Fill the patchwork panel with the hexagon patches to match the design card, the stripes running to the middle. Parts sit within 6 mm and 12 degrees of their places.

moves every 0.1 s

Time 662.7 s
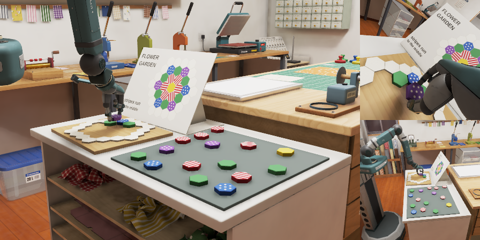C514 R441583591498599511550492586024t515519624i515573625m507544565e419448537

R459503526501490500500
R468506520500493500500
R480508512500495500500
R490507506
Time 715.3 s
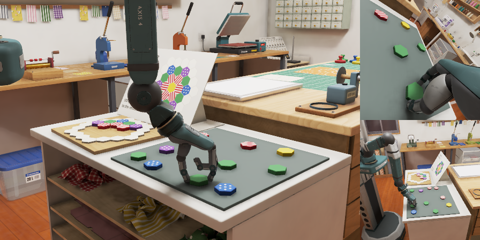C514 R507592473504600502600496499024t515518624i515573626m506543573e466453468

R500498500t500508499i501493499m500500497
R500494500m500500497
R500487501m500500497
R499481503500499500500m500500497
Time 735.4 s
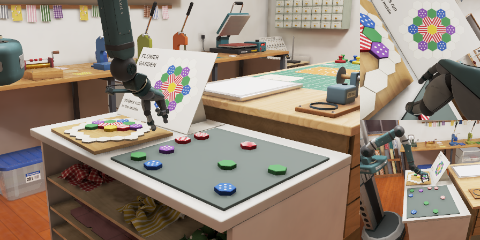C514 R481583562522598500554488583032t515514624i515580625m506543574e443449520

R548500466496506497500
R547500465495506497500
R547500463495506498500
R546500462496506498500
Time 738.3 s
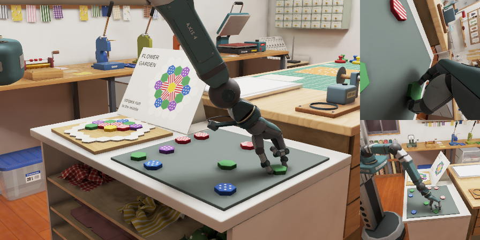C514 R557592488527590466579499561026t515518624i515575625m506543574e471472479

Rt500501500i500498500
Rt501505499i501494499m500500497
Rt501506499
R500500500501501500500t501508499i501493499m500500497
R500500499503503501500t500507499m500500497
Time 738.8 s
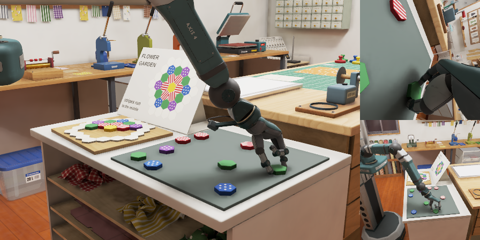C514 R557592488527590466579499561024t515519624i515573625m506543572e471472479

R501500499505506503500m500500497
R502499499508510505500m500500497
R502499498510513506500
R502500497511514506500m500500497
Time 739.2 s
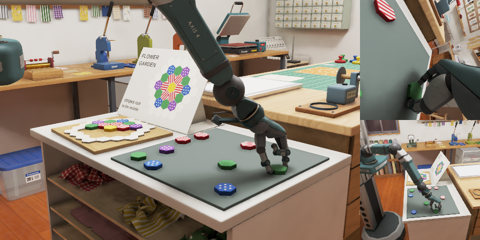C514 R557592488517595473587499550024t515520624i515573625m507544568e471472478

R502500498511515506500
R501500499509512504500
R501500499507509502500t501505499i500495499m500501499
R500500499504505501500t501502500i500498500m500501500
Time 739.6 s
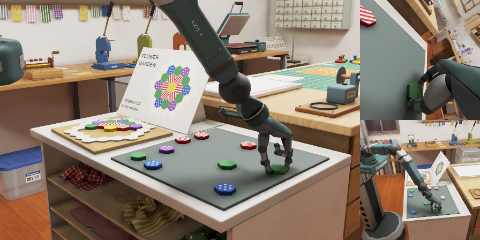C514 R558592488507598484594499533024t515520624i515573625m507544565e471473477

Rt500499500i500501500m500500501
R499500500500501499500t500497500i500502500
R499499500501501498500t500502500i500497500m500499509
R500499500t501507500i501493499m500500507
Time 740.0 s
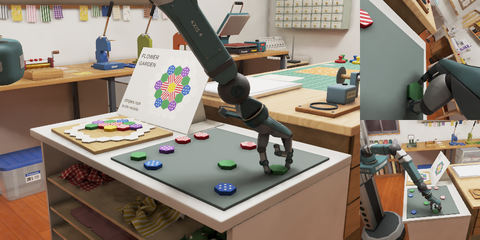C514 R557592488507599485595498531026t515518624i515575626m507544566e471472476

R500500500500500499500t501508499i501492499m500500501
R500500500
Ri500493499m500500497
R500496500m500500497
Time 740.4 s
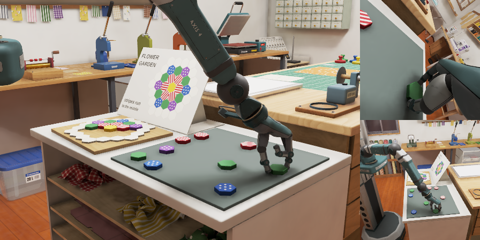C514 R557592488508599486595496531024t515520624i515573625m507543569e471472476

R500491500m500500497
R499483501
R497479505500499500500m500501497
R491482514500497500500
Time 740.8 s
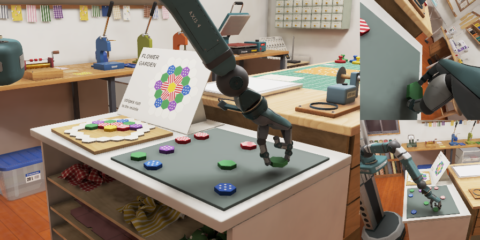C514 R557586489509599486595496531024t515520624i515573625m507544566e470467477

R485488523500496499500
R478494533500494499500
R471498541500492499500
R466501545501492499500
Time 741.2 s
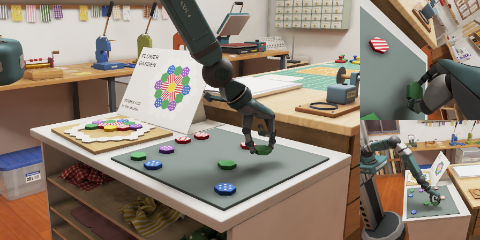C514 R550582499511598486592495538024t515520624i515573625m507545565e467460483

R465500546501491499500
R463500546501491499500
R462500545501491499500
R460501544501490499500
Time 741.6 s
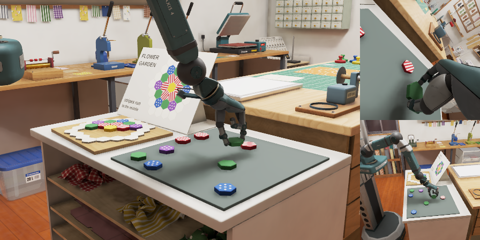C514 R532583519515598490586492551024t515520624i515573625m507545565e463455493

R459500543501490499500
R458500542501490499500
R457500541501490499500
R456501540501490499500t499507499i501493499
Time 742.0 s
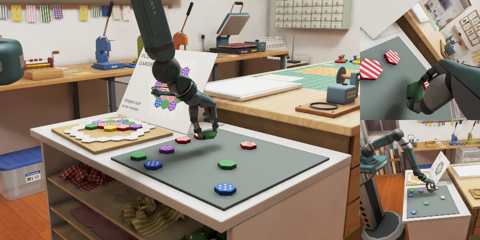C514 R515582536518598493577490563024t515520624i515573625m507545565e456451504

R455501539502489498500
R455500538502489498500
R454500537502489499500
R453500535502489499500
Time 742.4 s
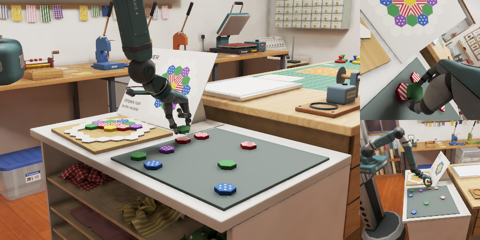C514 R496583551522598498566487574024t514520624i515573625m507545565e449450514

R452500534502488499500
R451500534502488499500
R450500533502488499500
R449500531502488499500
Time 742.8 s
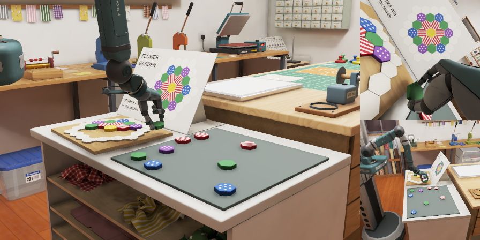C514 R476582565524597505552483584024t514520624i515573625m507545565e440449523

R450501529502488500500
R457502525502490500500
R465503520501492500500
R477505513501494500500
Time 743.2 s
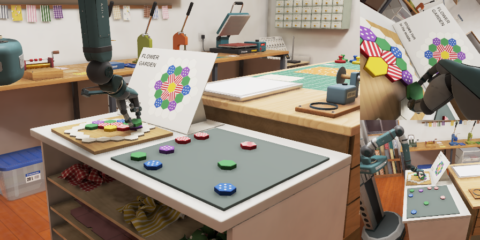C514 R458583575523597510539481590024t514520624i515573625m507545565e431450531

R487507507t502507499
R494505503
hold
hold
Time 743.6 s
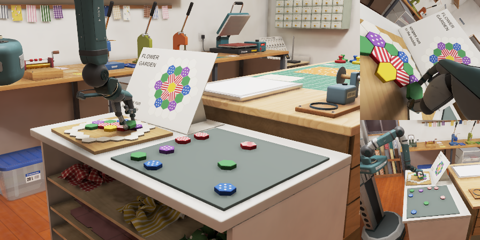C514 R455585576523597511537481591024t515520624i515573625m507545565e429452533

hold
hold
R499502500500499499500
R499504499
R500507499
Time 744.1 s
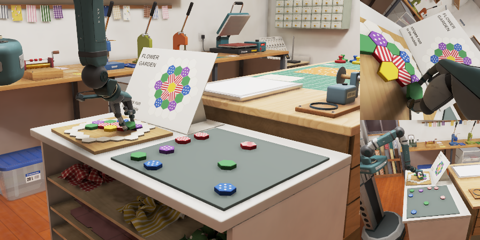C514 R454586576524596512536480591024t515520624i515573625m507545565e429453534

R500509500
R500508500
R501505500
R501502501
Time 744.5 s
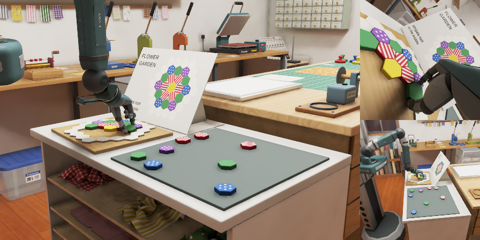C514 R454589576524596512536480591024t515520624i515573625m507545565e430456534

hold
Rt500507499
hold
Rt500505499i501495499
Rt500502500i500498500
Rt500499500i500501500
Rt500497500i500503500
Rt500495500i500505500
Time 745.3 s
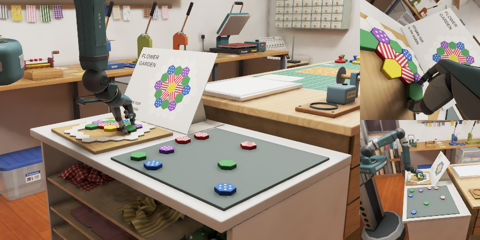C514 R454589577524596512536480591026t515518624i515575625m507545565e430456535

Rt500494500i500506500m500499504
Rt500494500i500504500m500499507
Rt501494500i500501500m500499507
Rm500500505
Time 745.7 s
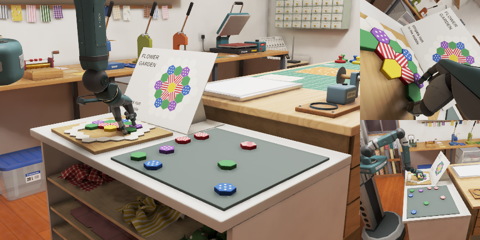C514 R454589577524596512536480591032t515514624i515580625m507543571e430456535

R500500499
R500498499t501496501m500500502
R500492500
R500486500t500501500
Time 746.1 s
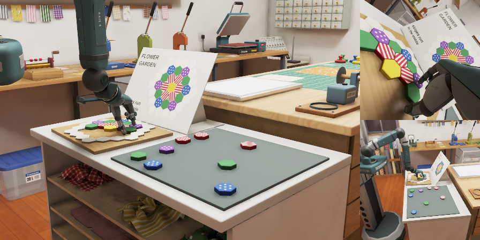C514 R454588576524596512536480591037t515510625i515580625m507543574e430454534

R499485494500501500500t500503500
R497487487500502501500t500503500
R494493475500504502500t500502500
R492497464500506504500
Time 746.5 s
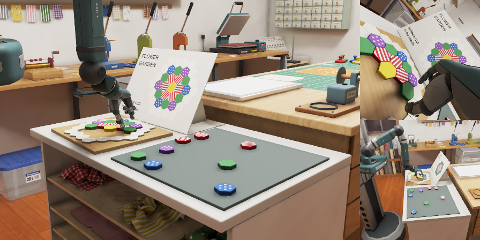C514 R453583571523597511539481590034t516513625i515580625m507543574e430449531

R491500453500509505500
R492500447500512507500
R496500449501515508500
R503500456501516509500
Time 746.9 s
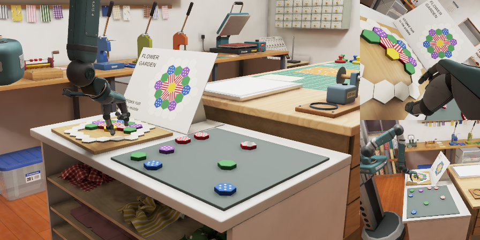C514 R450582550515599509555485582033t516513625i515580625m507543574e435447526

R513501468502517509500
R524501481502517509500
R537500494503517508500
R547499504503517508500
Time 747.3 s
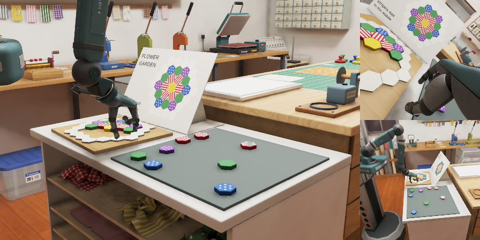C514 R459583542504599510575490566033t516513625i515580625m507543574e441445519

R553499511504515507500
R555499515503513505500
R556500517503512505500
R556500518503511504500
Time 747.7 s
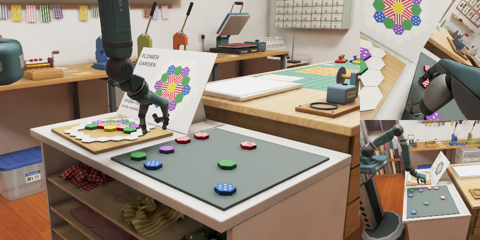C514 R481583549497599514587496549033t516513625i515580625m507543574e446446514

R555499518503509503500
R555500518503509502500
R552501517503508502500
R547503515503507502500
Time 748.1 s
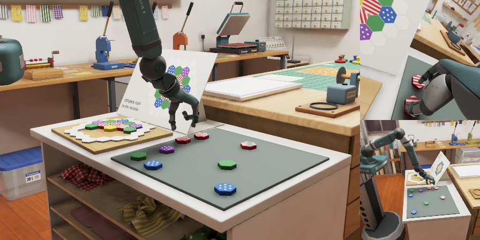C514 R503583558494598519593498537033t516513625i515580625m507543574e451452513

R537508511502505501500
R526513507501503500500
R514517503
R506517501
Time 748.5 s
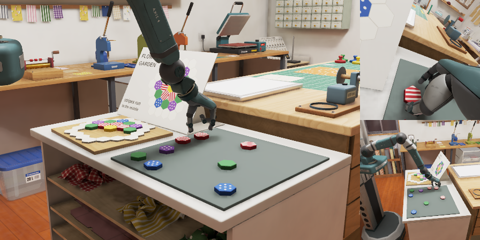C514 R514588562494598521595500532033t516513625i515580625m507543574e455461513

R501513500
R500508499
R500504499
hold
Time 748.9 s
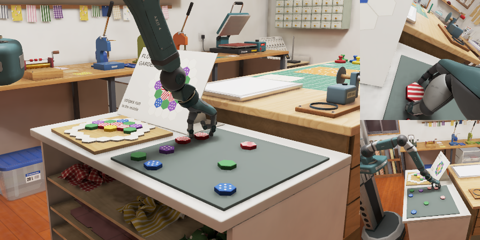C514 R515592562494598521595499532033t516513625i515580625m507543574e456465514

hold
hold
Rt499505500i500495500
hold
Ri500495500
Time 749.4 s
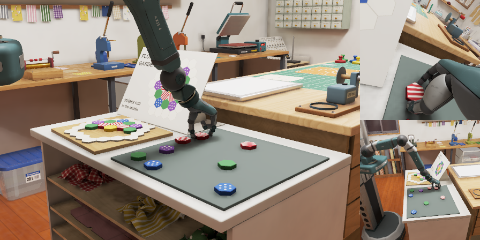C514 R515592562494598521595499532027t515517625i515576626m507543574e456465514

Rt500504500i500495500
Rt500504500i500495500
Rt501500500i500499500
Rt501504499i501495499m500500499
Rt501506499i501493499m500500497
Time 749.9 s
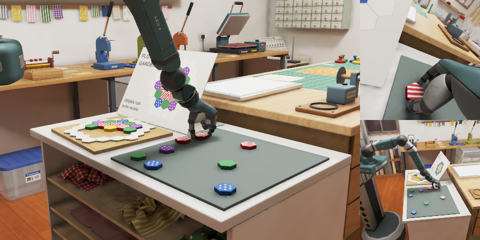C514 R515592562494598521595499532025t515518625i515574626m507543574e456465514

R500500500499499500500t500507499
R500500501498497499500t500507499i501493499m500500497
R499499501495494498500m500500497
R499499502493490497500m500500497
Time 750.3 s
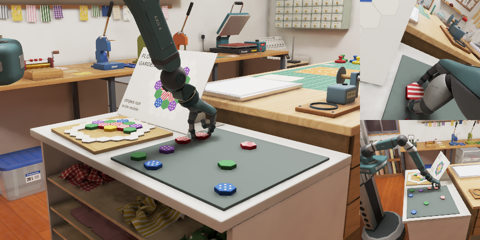C514 R515592562495598517593499536024t515519624i516572626m507543570e456465514

R500499502492488497500
R500500502491488496500t500507499i500493499m500500497
R499500501493489496500
R498500501494491497500
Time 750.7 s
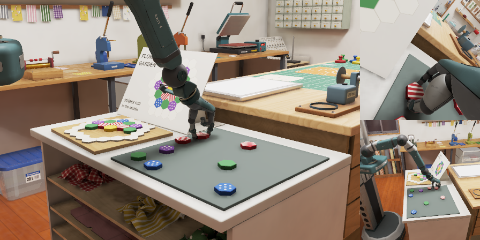C514 R515592562498600505586499552024t515519624i515573626m507543566e455465515

R499500501496494498500t500503500i500496500
Rt500499500i501500500m500500501
R500500500500500499500t500498500i501502500
R499499500501500498500t500497500i501503500
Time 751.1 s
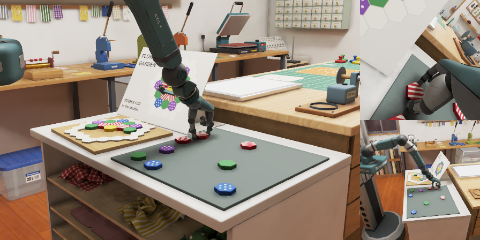C514 R515592562500600502583499556025t515518624i515574626m507543567e455465515

R499499500501500498500t500505500i500494499m500500507
Rt500509499i500489498m500500504
Rm500501499
Rm500500497
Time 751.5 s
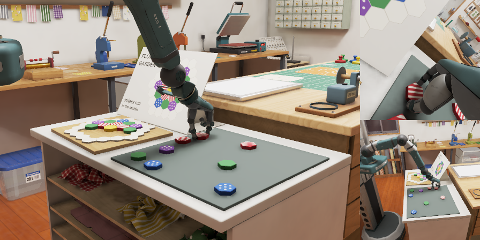C514 R514592563502600503582497556024t515518624i515572625m507543571e455465515

R500498500i501493499m500500497
R500494500m500500497
R499487499
R497481499
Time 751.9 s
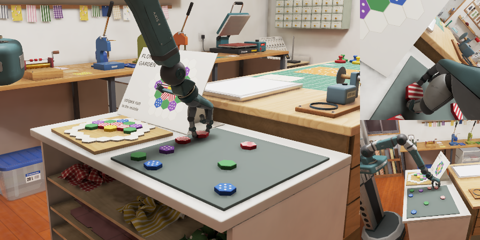C514 R514589562502600503583497556024t515519624i515572625m507544566e454462515

R490480497m500501498
R480485494500499500500
R468492489500498499500
R456497484500497499500
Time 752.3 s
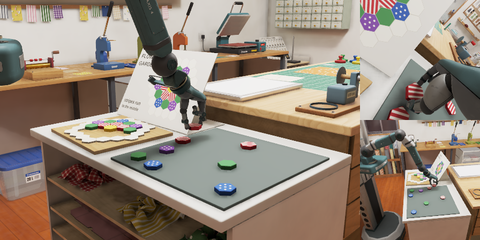C514 R506583560503600504582496558025t515519624i515572625m507545564e451453514

R449500482500497500500
R447500481501497500500
R446501480501497500500
R446501479500496500500
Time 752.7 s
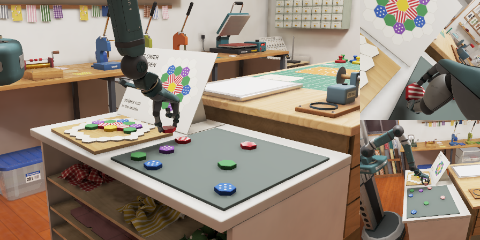C514 R485582551504600505579494561025t515519624i515572625m507545564e446446514

R446501479500496500500
R447500478501496499500
R447500478501496499500
R447501478501495499500
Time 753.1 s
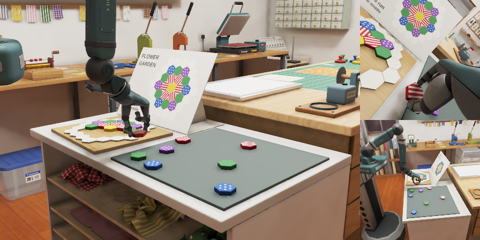C514 R465582542505600506575492565025t515519624i515572625m507545564e443444517

R446501477501494499500
R446501477501494500500
R450501487501492499500
R456501502502489499500
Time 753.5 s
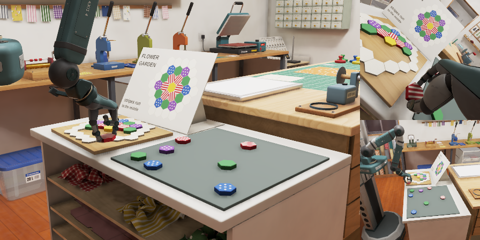C514 R444582532506600508570490571025t515519624i515572625m507545564e439449524

R461501515503487498500
R463501522503485498500
R472501532503486498500
R486501545503489499500
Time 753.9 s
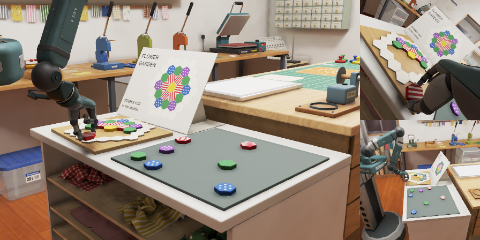C514 R427582540507599514552485584025t515519624i515572625m507545564e428452534

R497500555502491500500
R501499558501492500500
R502499557502493499500
R502499555502494499500
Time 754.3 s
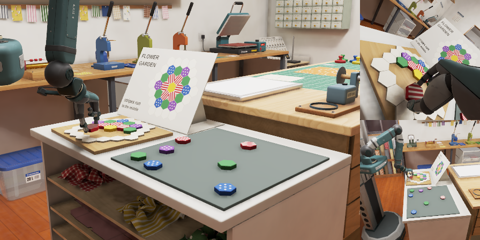C514 R426583564506598517542482589025t515519624i515572625m507545564e419448537

R502501549501496500500
R501503538501497500500
R500505525501498500500
R499505513
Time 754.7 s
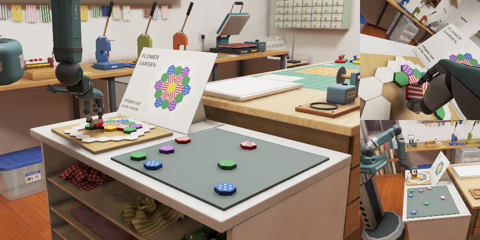C514 R427584579506598518537481591025t515519624i515572625m507545564e415450539

R500504504
R500502501
hold
hold
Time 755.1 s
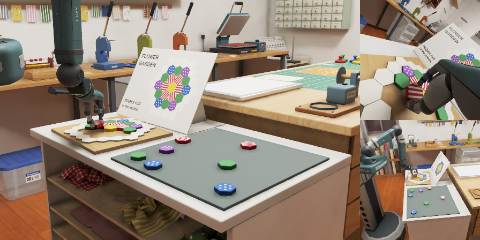C514 R427585582505598519537481591025t515519624i515572625m507545564e415451540

hold
R500502499
R499504499499501501500
R499506500499501502500
R500508501
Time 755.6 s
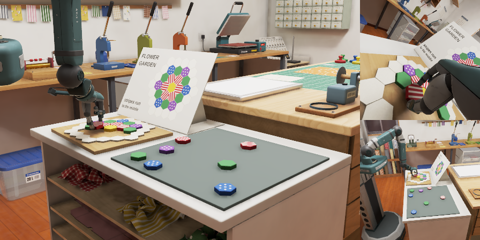C514 R426587582504598518538482591025t515519624i515572625m507545564e415452540

R501507502
R501505502
hold
hold
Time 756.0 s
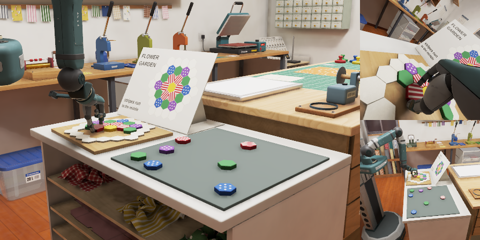C514 R427589582504598518538482591025t515519624i515572625m507545564e415454541

hold
Rt500506499i501494499
Rt500502500i500498500
Rt500499500i500501500
Rt500497500i500503500
Rt500495500i500505500
Rt500495500i500507500m500499504
